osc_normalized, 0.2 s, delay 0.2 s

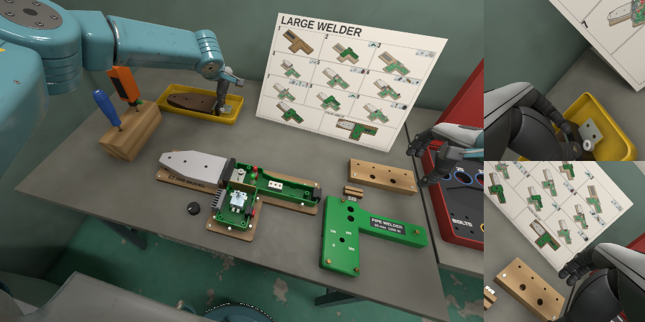R 523 -260 902, 0 0 -100, 100 0 0, 64, tips 15 7 124, 24 86 126, 6 87 126. L 709 238 833, 0 12 -99, -100 -4 0, 7, tips 15 -31 124, 15 -62 125, 6 -44 74. Base. Head 16 53. Camera 176 20 1265, 57 16 -80, 28 -96 0

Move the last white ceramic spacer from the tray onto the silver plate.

[0.000, 0.000, 0.000, 0.000, 0.000, 0.000, -0.35, 0.000, 0.000, 0.000, 0.000, 0.000, 0.000, 0.000, 0.000, 0.000, 0.005, 0.003, -0.102, 0.000, 0.000, 0.000, 0.79, 0.000, 0.000, 0.000, 0.000, 0.000, 0.000, 0.000, 0.000, 0.000, 0.000, 0.000, 0.000, 0.000, 0.000]
